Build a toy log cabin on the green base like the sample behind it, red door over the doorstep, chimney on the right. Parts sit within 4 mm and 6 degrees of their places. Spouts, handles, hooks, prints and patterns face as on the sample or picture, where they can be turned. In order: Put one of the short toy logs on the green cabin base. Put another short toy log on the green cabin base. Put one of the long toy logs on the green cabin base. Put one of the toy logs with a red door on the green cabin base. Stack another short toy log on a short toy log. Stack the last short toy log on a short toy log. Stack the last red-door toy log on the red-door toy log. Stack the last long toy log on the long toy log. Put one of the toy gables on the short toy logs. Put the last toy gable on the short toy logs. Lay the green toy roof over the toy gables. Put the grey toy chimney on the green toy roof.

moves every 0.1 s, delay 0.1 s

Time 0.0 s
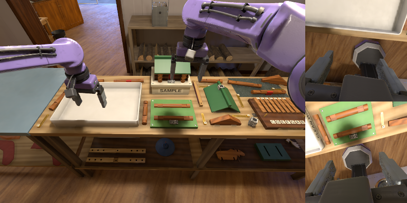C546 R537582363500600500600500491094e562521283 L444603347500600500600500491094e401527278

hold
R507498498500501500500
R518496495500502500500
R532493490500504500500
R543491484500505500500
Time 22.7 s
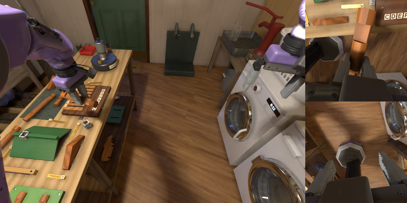C547 R591571332500600499595500469094e593507245 L436599348500600499535501594027e461510272

B446500502
B440500502
B435500502
B432500502
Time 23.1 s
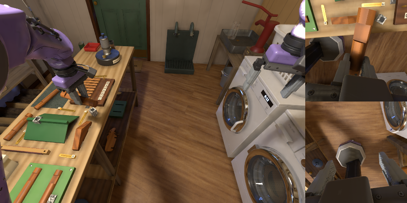C547 R590571333500600500595500469094e593507245 L435598348500600499534501594027e461510271

B431500501
B431500501
B433500500
B436500500
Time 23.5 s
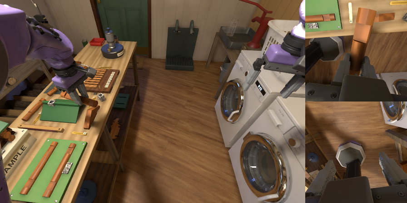C546 R590571333500600500595500469094e593507246 L435598348500600500534500594027e461510272

B442500500
B449500500
B457500500
B466500500
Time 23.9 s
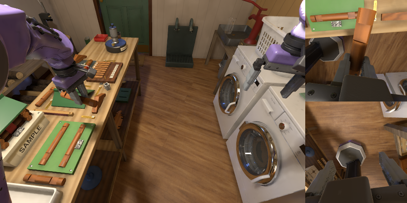C546 R591570333500600500595500469094e593507248 L435598348500600500535500594027e461510274

B476500500
B487500500
B495500504
B500500515
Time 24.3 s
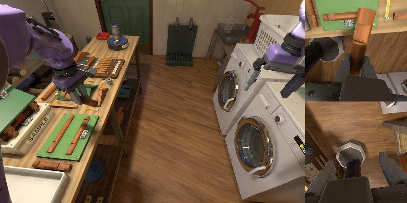C546 R591570333500600500595500469094e593507250 L435598348500600500535500594027e461510276

B501500533
R498500501 L498500500 B501500550
R496499500 L497500498500499499500 B500500560
B499500562
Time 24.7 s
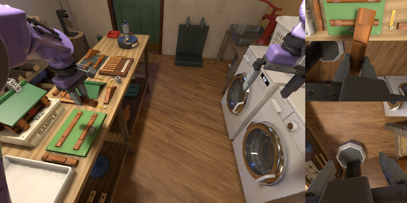C547 R590571333499600500595501469094e592507251 L435598348499600499534501594027e459510274

L498500499 B499500556
B500500544
L502499500 B500500526
hold
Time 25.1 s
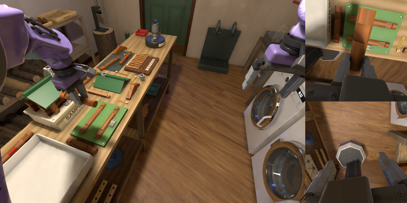C546 R590571333500600500595500469094e594507249 L435598348501600499534500594027e461510275

R503500499 L503499500
hold
L501500500
hold
